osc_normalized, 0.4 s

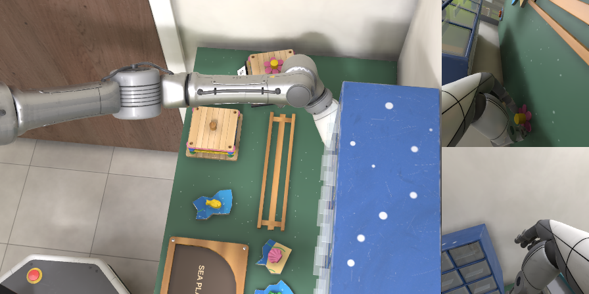R 580 -92 397, 53 58 -63, 81 -56 17, 104, tips 9 -10 133, 25 112 135, 7 113 135, -11 113 131. L 800 441 19, 58 15 -80, -26 96 0, 14, tips 15 -29 134, 16 -72 135, 7 -47 79, -11 -44 71. Base. Camera 649 -185 1348, -10 41 -90, 99 9 -7

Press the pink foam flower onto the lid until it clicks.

[0.000, 0.000, 0.000, 0.000, 0.000, 0.000, -1.00, 0.000, 0.000, 0.000, 0.000, 0.000, 0.000, 0.000, 0.000, 0.000, 0.000, 0.000, 0.000, 0.000, 0.000, 0.000, 0.000, 0.000, 0.000, 0.89, 0.005, -0.037, 0.000, 0.001, 0.022, 0.007, 0.000, 0.000, 0.000, 0.000, 0.000, 0.000, 0.000, 0.000, 0.000]
